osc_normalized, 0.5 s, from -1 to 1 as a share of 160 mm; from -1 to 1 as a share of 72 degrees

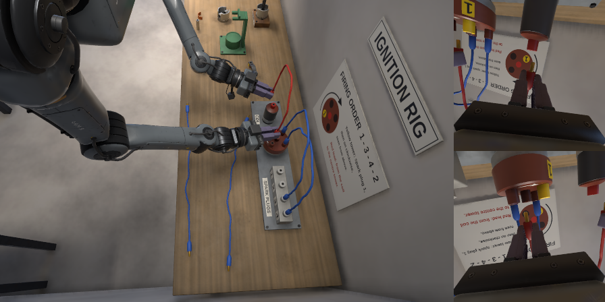R 463 -10 166, 93 31 -22, -32 95 0, 14. L 449 158 177, 95 -23 -22, 23 97 -1, 14. Base. Camera 263 -459 925, 4 43 -90, 100 4 6

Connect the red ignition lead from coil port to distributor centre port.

[0.092, 0.056, -0.028, 0.000, 0.000, 0.000, 1.00, 0.100, -0.049, -0.029, 0.001, 0.000, 0.002, 1.00, 0.000, 0.000, 0.000]
